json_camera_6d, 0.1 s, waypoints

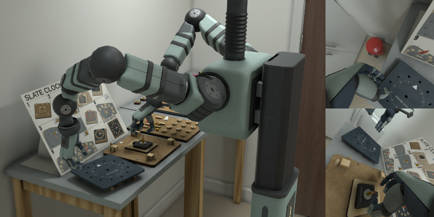R -76 96 1729, 1 94 35, -93 14 -35, 21, tips 14 16 91, 13 63 92, 5 36 62, -8 34 55. L -256 155 1453, 48 49 73, 49 -84 25, 23, tips 13 -22 105, 18 -57 105, 3 -57 105, -10 -58 102. Base. Camera 741, 0 -94 -34
{"right": {"position": [-0.076, 0.096, 1.729], "rotation": [0.377, 0.317, -0.870, -0.926, 0.140, -0.350], "gripper": 0.021, "thumb": [0.014, 0.016, 0.091], "index": [0.013, 0.063, 0.092], "middle": [0.005, 0.036, 0.062], "ring": [-0.008, 0.034, 0.055]}, "left": {"position": [-0.256, 0.155, 1.453], "rotation": [-0.733, -0.236, 0.638, 0.486, -0.838, 0.248], "gripper": 0.023, "thumb": [0.013, -0.022, 0.105], "index": [0.018, -0.057, 0.105], "middle": [0.003, -0.057, 0.105], "ring": [-0.010, -0.058, 0.102]}, "base": [0.000, 0.000, 0.000]}

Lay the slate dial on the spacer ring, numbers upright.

{"right": {"position": [-0.076, 0.084, 1.725], "rotation": [0.373, 0.310, -0.875, -0.928, 0.137, -0.347], "gripper": 0.022, "thumb": [0.014, 0.015, 0.091], "index": [0.013, 0.064, 0.091], "middle": [0.005, 0.036, 0.061], "ring": [-0.008, 0.034, 0.055]}, "left": {"position": [-0.256, 0.155, 1.453], "rotation": [-0.729, -0.240, 0.641, 0.494, -0.833, 0.249], "gripper": 0.023, "thumb": [0.013, -0.021, 0.105], "index": [0.018, -0.058, 0.105], "middle": [0.004, -0.058, 0.106], "ring": [-0.010, -0.058, 0.102]}, "base": [0.001, 0.000, 0.000]}
